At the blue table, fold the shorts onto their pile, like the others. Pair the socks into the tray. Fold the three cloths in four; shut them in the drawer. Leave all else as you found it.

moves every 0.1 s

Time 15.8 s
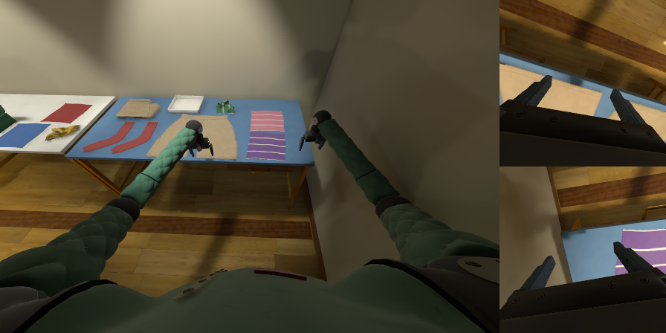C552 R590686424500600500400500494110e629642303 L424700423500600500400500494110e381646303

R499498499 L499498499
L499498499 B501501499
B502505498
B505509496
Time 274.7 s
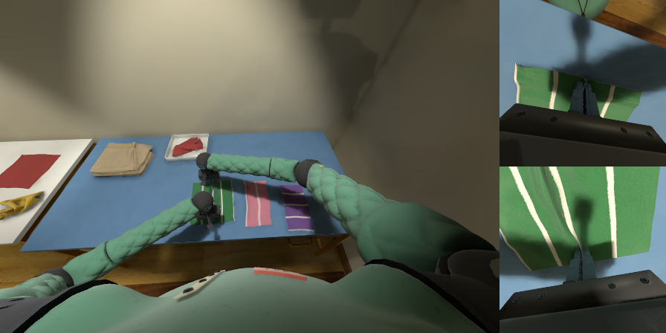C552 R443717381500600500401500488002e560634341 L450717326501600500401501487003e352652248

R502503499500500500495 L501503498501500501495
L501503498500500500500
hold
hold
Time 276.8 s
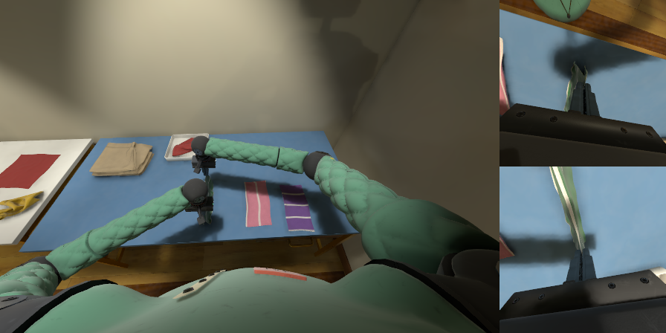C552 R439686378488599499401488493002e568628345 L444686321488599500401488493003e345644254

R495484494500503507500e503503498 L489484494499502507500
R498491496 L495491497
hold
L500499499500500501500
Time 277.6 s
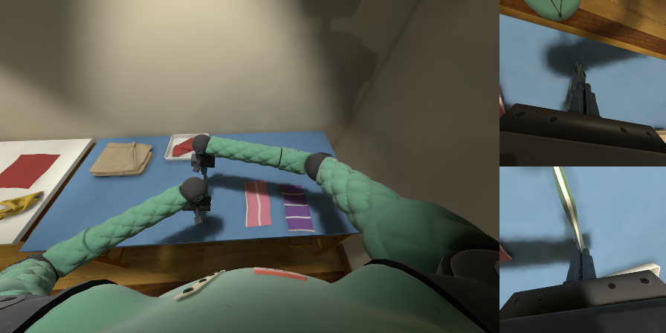C552 R438683377483599499402483495002e570628344 L441683320483599499402483494003e344642256

hold
hold
hold
hold
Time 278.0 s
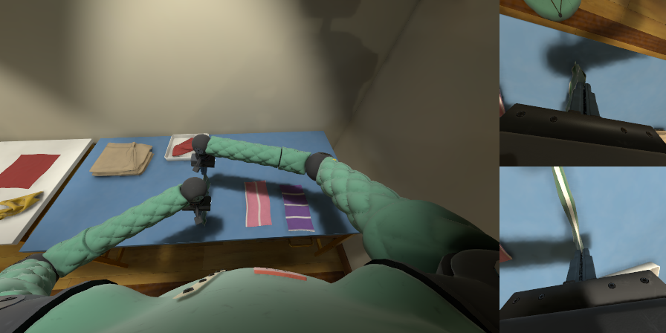C552 R438683377483599499402483495002e570628344 L441683321483599499402483494003e344642256

hold
hold
hold
hold
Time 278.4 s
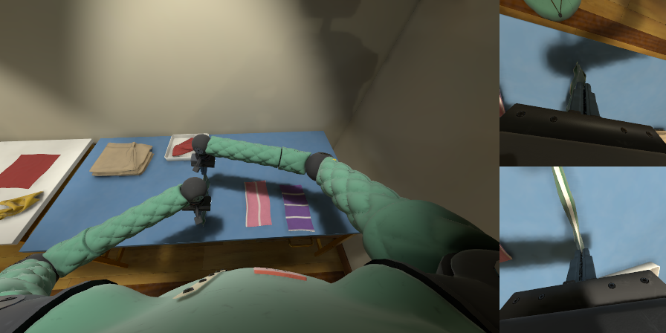C552 R438683377483599499402483495002e570628344 L441683320483599499402483494003e344642256

hold
hold
hold
hold
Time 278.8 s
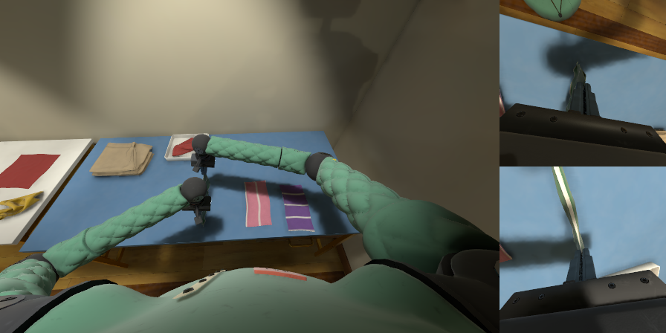C552 R438683377483599499402483495002e570628344 L441683320483599499402483494003e344642256

hold
hold
hold
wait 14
R503504499500500501500 L504505499500500501500
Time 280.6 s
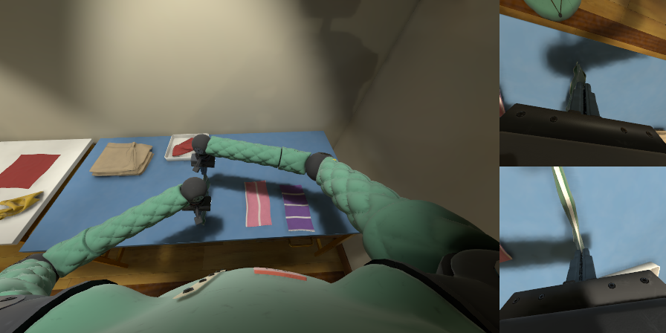C552 R438683377483599499402483495002e570628344 L441683320483599499402483494003e344642256

R507510499500500503500 L508511499500500503500
R514515499500500506500 L514515500500500506500e515509516
R520515500499500508500 L519514500500501508500e515503530
R523515501499500509500 L523514501499501508500e516499541
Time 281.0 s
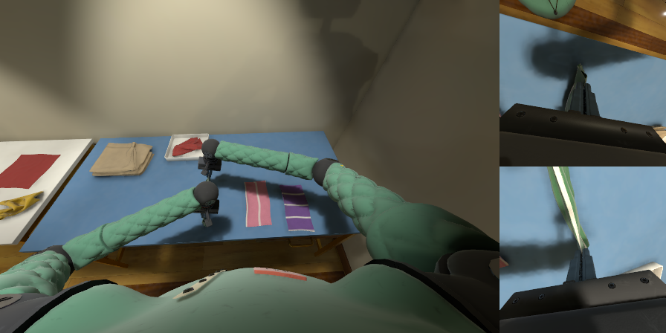C552 R444690377474597498404474495002e577632340 L447690321474597499404474495003e350645263

R524514501500500509500 L524514501499500509500e517496546
R524515500500500508500 L524515501499500508500e519494546
R522515500500500507500 L523515500500500507500e519494542
R522517499500500507500 L522516499500500506500e520492542
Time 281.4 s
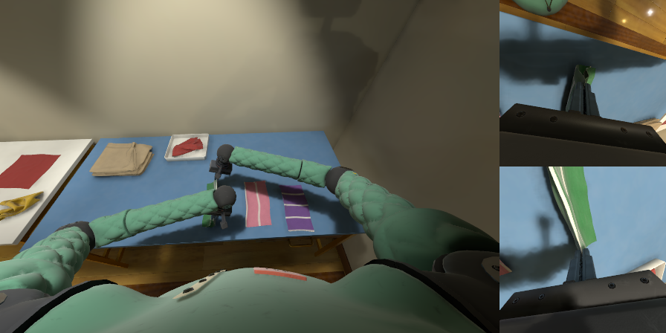C552 R452696377465594498407465495002e589637333 L455696321464593498407464495003e357644281

R522516500500500506500 L522517499499500505500e521491542
R522517500499500506500 L522517501499500505500e523491541
R522517500499500506500 L522517501500499505500e526491541
R523518500500500506500 L523517501500500505500e528489541
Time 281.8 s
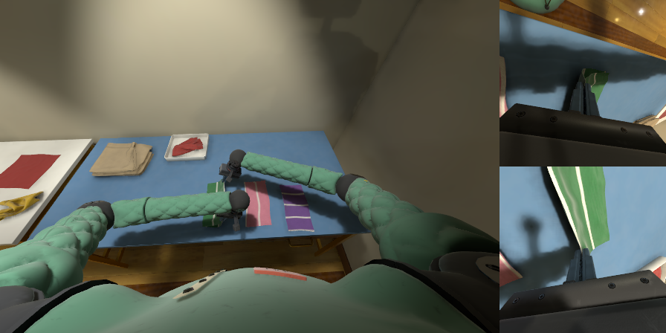C552 R462705378456590497411456495002e599640327 L466705322456590498410456495003e366640298

R522517501500500505500 L523517500499500505500e531488540
R522517500500500505500 L522517500499500505500e533488539
R521516500500500505500 L521516500500500505500e534488537
R518514500500500505500 L517513500500500504500e530488532
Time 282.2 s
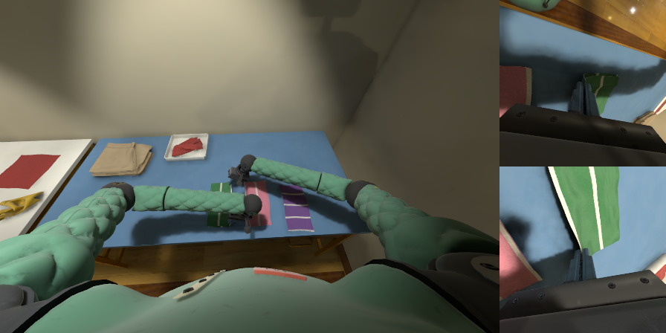C552 R471713378449586497414449495002e607643320 L474713322449586498414449495003e379635314

R512509499 L512509500500500503500e523488525
R506504499 L506504499e513492514
Le505496505
hold
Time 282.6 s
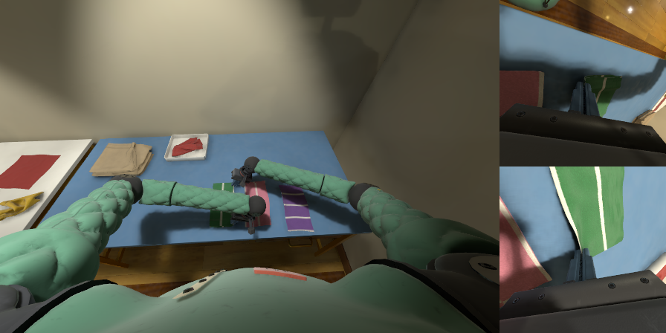C552 R473715378448585497415448495002e609643318 L476715322447585497415447495003e385632320

L499499499
R499499499500500501500
hold
hold
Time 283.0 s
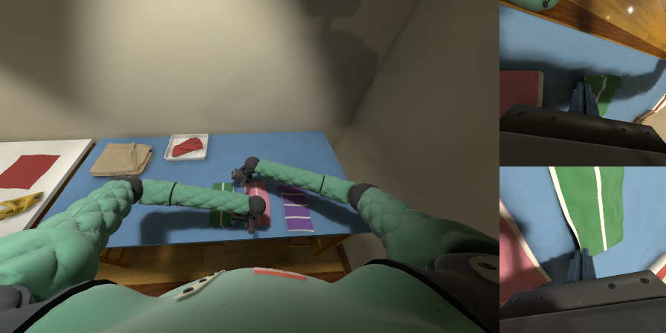C552 R473715378447585497415447495002e610644318 L476715322447585497415447495003e385632320

R500498499 L499499500
hold
L499499499
hold
hold
